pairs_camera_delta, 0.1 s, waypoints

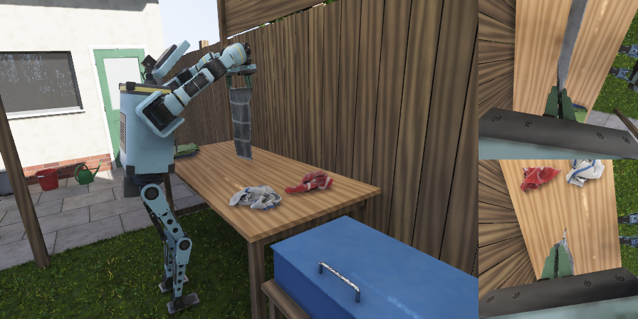R 61 -429 1604, 19 97 16, -87 24 -43, 4. L -65 -484 1822, 10 95 29, -87 22 -43, 4. Base. Camera 776, -6 -96 -28

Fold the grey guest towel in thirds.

R: position x=+6 y=+5 z=+0 rotation rx=+0.6 ry=+0.1 rz=-1.1 | L: position x=+2 y=+2 z=+7 rotation rx=+0.5 ry=+0.2 rz=-0.7 grip=-1 | base forward=+0 left=+1 turn_left=+0.1
